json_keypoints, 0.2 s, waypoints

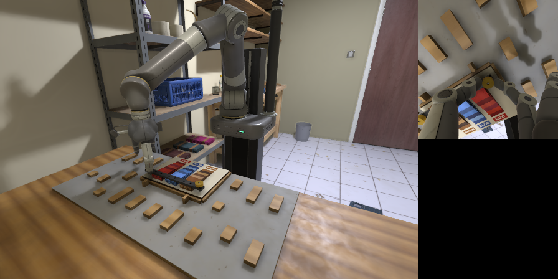R 585 -92 72, 0 0 -100, -57 -82 0, 24, tips 0 -25 176, 30 123 158, 0 22 179, -30 125 157. Base. Camera 1014 457 408, -79 -51 -35, -53 85 -3
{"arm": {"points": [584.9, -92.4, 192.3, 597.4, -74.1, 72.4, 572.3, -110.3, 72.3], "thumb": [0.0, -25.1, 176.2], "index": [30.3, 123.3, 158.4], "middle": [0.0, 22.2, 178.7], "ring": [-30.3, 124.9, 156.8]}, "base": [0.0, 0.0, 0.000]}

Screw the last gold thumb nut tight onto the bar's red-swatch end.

{"arm": {"points": [584.9, -92.4, 192.4, 592.6, -81.3, 72.4, 577.0, -103.0, 72.4], "thumb": [0.0, -14.5, 172.2], "index": [30.3, 117.0, 163.1], "middle": [0.0, 5.1, 172.3], "ring": [-30.3, 117.3, 163.5]}, "base": [0.2, 0.0, 0.000]}
